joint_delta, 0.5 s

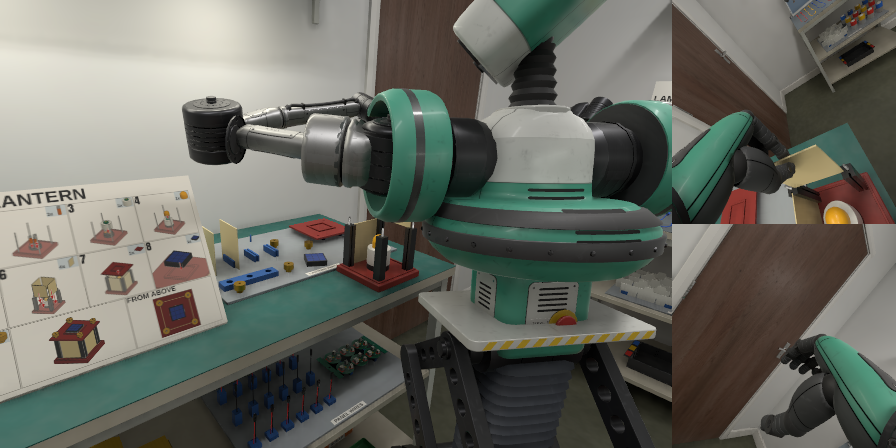R joints 67 95 -47 120 -134 35 -127, 567 -381 331, 64 -1 -77, 77 0 64, 71, tips 15 4 125, 21 90 125, 4 90 125, -12 90 122, -27 91 109. L joints 107 69 -85 137 87 -55 23, 393 82 227, 6 -10 -99, -64 76 -12, 0, tips 15 -40 123, 17 -51 125, 6 -45 62, -10 -43 56, -22 -42 51. Torso joints 225. Base. Camera -500 393 416, 94 -17 -30, -16 -99 4

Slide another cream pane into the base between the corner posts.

Rt500501500i500500500m500500500r500499500l500502500 L493501496502490505502500t506476489i505525487m500500500r500501500l501501501 B500500500
